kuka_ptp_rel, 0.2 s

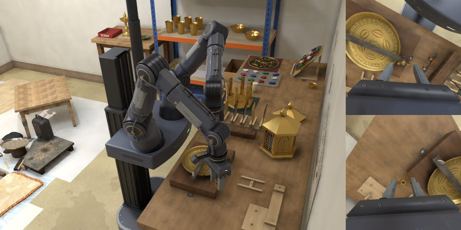R joints -10 27 -27 97 -10 54 -59, 461 -319 109, 0 0 -100, -77 64 0, 40. L joints -22 42 30 102 -37 63 92, 353 -57 125, 0 0 -100, -34 94 0, 55. Torso joints 493. Base. Camera 726 -1137 971, -39 74 -54, 90 43 -6

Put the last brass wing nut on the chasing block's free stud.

R: PTP_REL {A1 -5.91, A2 -8.30, A3 -1.81, A4 9.17, A5 -4.24, A6 0.16, A7 8.10}
R: GRIP(30.5)
L: PTP_REL {A1 0.01, A2 0.04, A3 -0.01, A4 -0.06, A5 0.00, A6 0.02, A7 -0.04}
